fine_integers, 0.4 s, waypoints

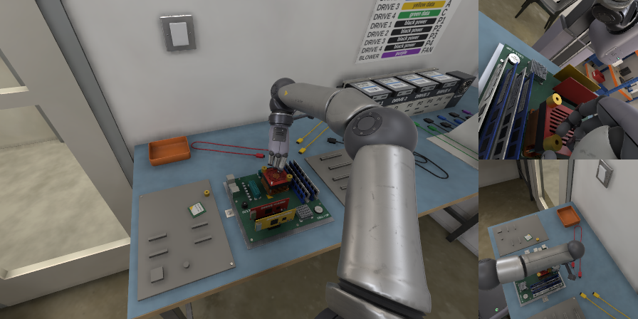R 443 -358 59, 0 -1 -100, -75 66 -1, 10, tips 14 23 91, 14 56 92, 5 36 62, -8 34 56. Base. Head -30 42. Camera 124 -43 477, 64 -37 -67, -50 -87 0
44307,-35808,5858,12996,-28560,120,1034,1433,2293,9050,1434,5562,9187,544,3612,6174,-849,3354,5559,0,0,0,-5247,7324

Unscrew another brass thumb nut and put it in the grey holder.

44387,-36061,5884,-2494,-31262,77,1039,1495,2265,9009,1428,5551,9103,544,3654,6139,-848,3351,5498,-9,-13,-2,-5269,7324
